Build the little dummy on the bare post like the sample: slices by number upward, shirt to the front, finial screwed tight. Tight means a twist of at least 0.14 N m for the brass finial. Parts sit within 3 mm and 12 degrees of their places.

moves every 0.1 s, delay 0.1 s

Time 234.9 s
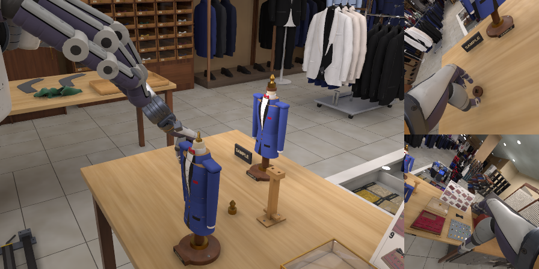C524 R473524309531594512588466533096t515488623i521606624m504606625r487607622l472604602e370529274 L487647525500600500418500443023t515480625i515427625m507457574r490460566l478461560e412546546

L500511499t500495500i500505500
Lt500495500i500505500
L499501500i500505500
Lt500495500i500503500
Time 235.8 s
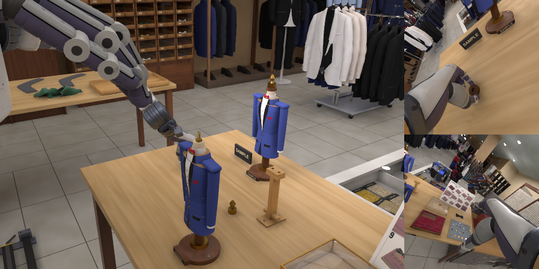C524 R473524309531594512588466533096t515488623i521606624m504606625r487607622l472604602e370529274 L487650525500600500418500442014t515474624i515432626m507456571r490460563l479461557e413548545

Lm500500497r500500497
Lm500500497r500500497l500500498
Lm500500497r500499497l500500498
hold
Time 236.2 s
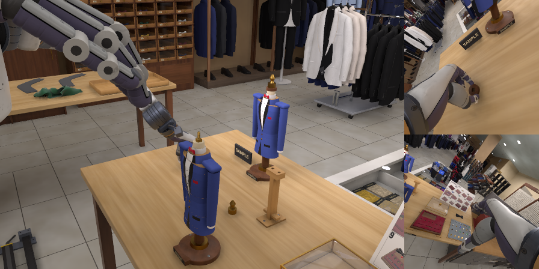C524 R473524308531594512588466533096t515488623i521606624m504606625r487607622l472604602e370529274 L487650525500600500418500443014t515473624i515432626m507456567r490460560l479461554e413548545

L500494498500501500500m500500497r500499497l500499498
L500480494500502500500
L502466485500505500500t501488497i502513496m500500497r500499498
L503461471500509500500t500493498i501509498m500499498l500499499e499484504
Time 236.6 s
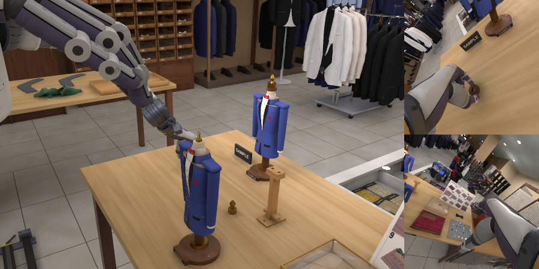C524 R474524309531594512588466533096t515488623i521606624m504606625r487607622l472604602e370529274 L487644523500600500417500445014t515474624i515432625m507456564r490459557l478460552e411545547

L505460459500512500500t500494499i501507499m500499499r500498500e505484501
L505461453500514501500t501492498i501508498m500499501l500499500
L505461451500515501500t501493499i501507499
L506461451500515500500t501492498i501508498
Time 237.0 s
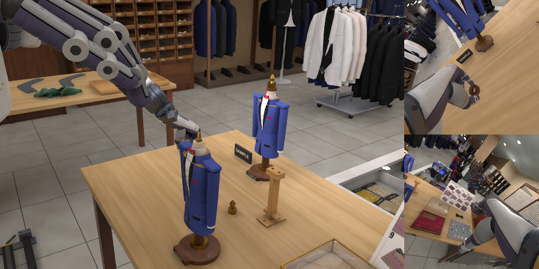C524 R473524308531594512588466533096t515488623i521606624m504606625r487607622l472604602e370530274 L488629506500600500408500460016t515475624i515432625m507455564r490457557l478459552e413540547

L505462452500515500500i500507499
L505462451500515500500
L505462452500515500500t500493499r500501501l501500501e519487491
L505462452500514500500i501508498m500501501
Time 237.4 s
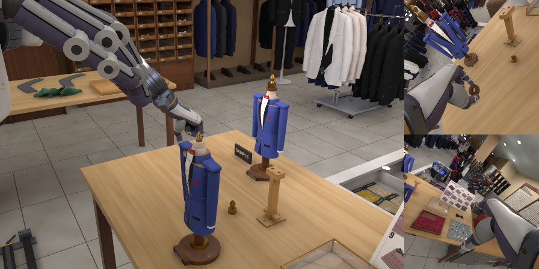C524 R473524309531594512588466533096t515488623i521606624m504606625r487607622l472604602e370530274 L490614488500600500402500479016t516474624i514431626m507455564r490457557l478459552e418537545

L505461451500515500500
L505462450500515501500
L505462451499515501500
L505462452500514500500e526484481
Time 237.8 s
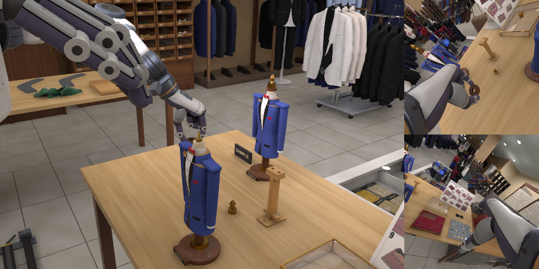C524 R473524309531594512588466533096t515488623i521606624m504606625r487607622l472604602e370529274 L492599469500600500400500498016t515475625i515432625m507456565r490458558l479459553e427532539

L505461452500515500500e526481480
L505461451500515500500e526479477
L505461451499515500500
L505461451499514500500
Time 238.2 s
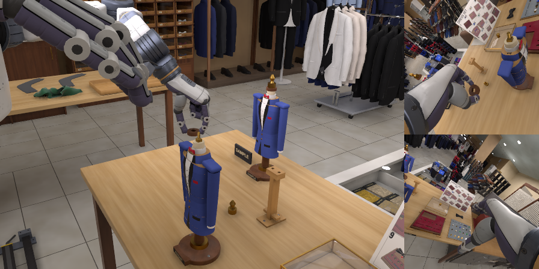C524 R473524309531594512588466533096t515488623i521606624m504606625r487607622l472604602e370529274 L494584450500600500402500518016t515475625i515432625m507456565r490458558l479459553e437524531

L505463451500514500500
L506465450500515500500
L506467449500515500500e523483466
L505472451499514500500e520483466
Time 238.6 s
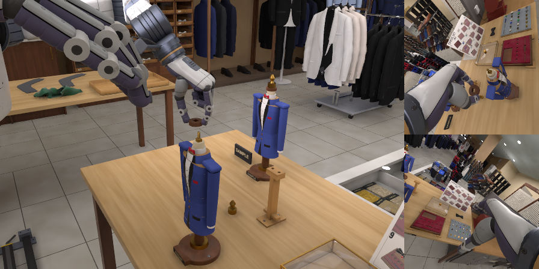C524 R473524309531594512588466533096t515488623i521606624m504606625r487607622l472604602e370529274 L496571431500600500407500536016t515475625i515432625m507456565r490458558l479459553e446518519

L504484459499511500500
L502501473500507500500
L501511487500504500500t500492498
L501510496
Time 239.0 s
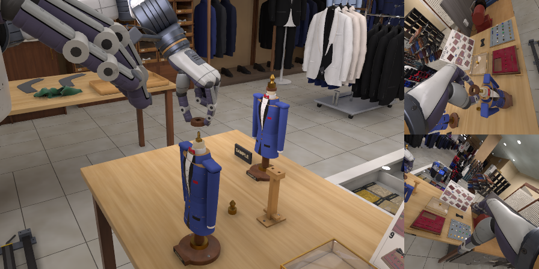C524 R473524308531594512588466533096t515488623i521606624m504606625r487607622l472604602e370529274 L497569419500600501412499547016t515475625i515432625m507456565r490458558l479459553e451517511

hold
Li502508498r499499499
hold
Lt500493499
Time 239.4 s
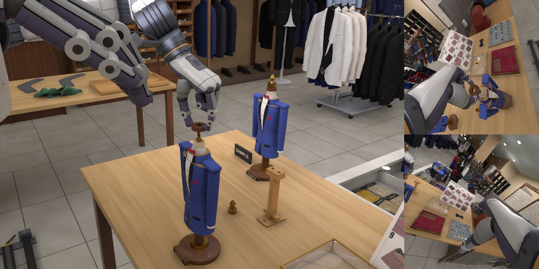C524 R473524309531594512588466533096t515488623i521606624m504606625r487607622l472604602e370529274 L498570419500600500412500547015t515475624i515432625m507456565r490457558l479459553e451517511

L500501499i501507499
L500502499500501500500
L500507499
L500511500
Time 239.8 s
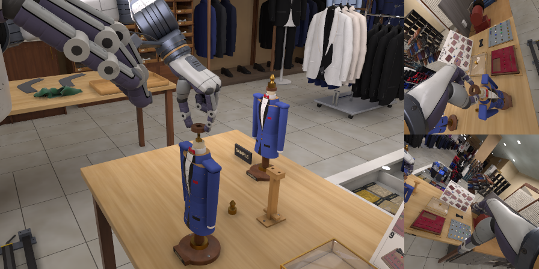C524 R473524309531594512588466533096t515488623i521606624m504606625r487607622l472604602e370529274 L498571419500600500412500548016t515475625i516432626m507456565r490457558l479459552e451518510

L499515500
L500514500
L500511500
L500506500t500494499i500506499r500501500
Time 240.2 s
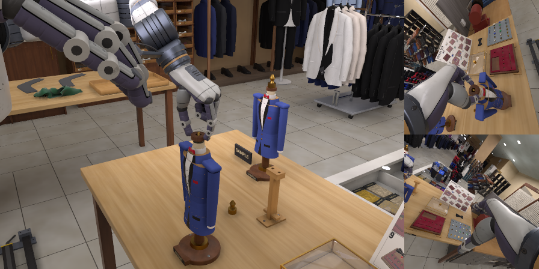C524 R473524309531594512588466533096t515488623i521606624m504606625r487607622l472604602e370529274 L497576419500600500412500548016t515475625i516432626m507456565r490457558l479459552e452521510

L500503500t500498500i500502500r500501500
L500502500t500501500i500499500r500499500
Lt500503500i500497500r500499500
Lt500505500i500495500
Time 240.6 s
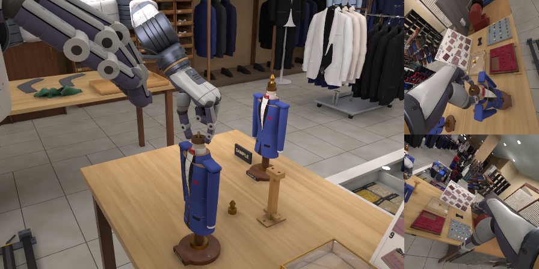C524 R473524309532594512588466533096t515488623i521606624m504606625r487607622l472604602e370529274 L497577419500600500412500548018t515476625i515430626m507456565r490457558l479459553e452521510

Lt500507500i500493500m500501504r500502503l500502502
Lt500504500i500495500m500500506r500502504l500501504
Li500498500m500500506r500500504
L500499500m499500505r500500503l500500503
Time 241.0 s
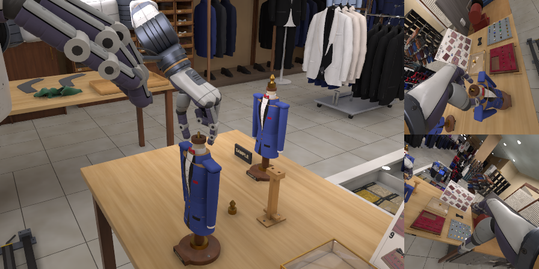C524 R473524309531594512588466533096t515488623i521606624m504606625r487607622l472604602e370529274 L497577419500600500412500548027t514482625i515424626m507456571r490459562l478460556e452521510

L500488500
L500473500r500500502l500500502
L500463500m500500501r500500502e497478501
L499465500l501500501
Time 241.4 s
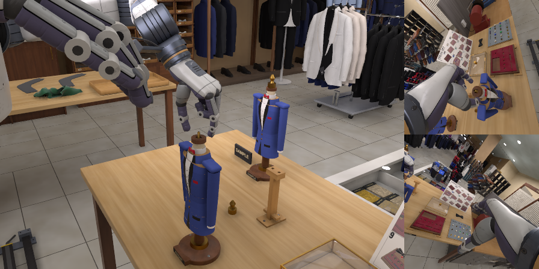C524 R473524309531594512588466533096t515488623i521606624m504606625r487607622l472604602e370529274 L497569419500600500412500548026t514482625i515424626m506457574r490459564l478460558e451517511

L500474500r500501501
Lr500501501l501501501
hold
hold
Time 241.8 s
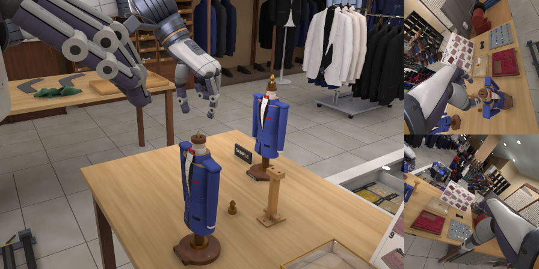C524 R473524308532594512588466533096t515488623i521606624m504606625r487607622l472604602e370529274 L497562419500600500412500548026t514482625i515424626m506457574r490460566l479461559e451514510

L500500500
Li500501499
Lt501501500i500498500m500500502
Lt500509501i501489501m500500514
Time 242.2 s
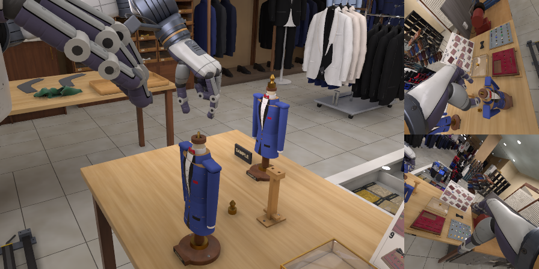C524 R473524309531594512588466533096t515488623i521606624m504606625r487607622l472604602e370529274 L497562419500600500412500548026t515482625i515424626m506457574r490460566l479461560e451514510

Lt500520501i502479501m499485536
Lt500526499i505476499m499452547
Lt501521497i506484498m501440533
Li506491498m501458512
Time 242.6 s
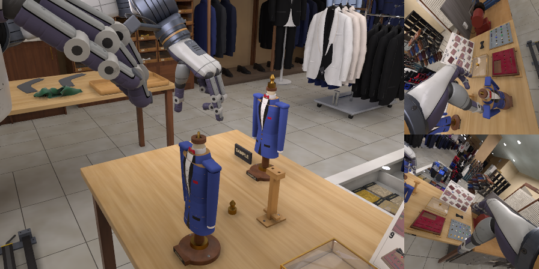C524 R473524309531594512588466533096t515488623i521606624m504606625r487607622l472604602e370529274 L497562419500600500412500548076t515505625i519400626m505428621r490460566l479461560e451514510

Lm501478501
Lm500492500
Lt500498501i500502501m500503500
L504506507t500488502i500512501m500511500
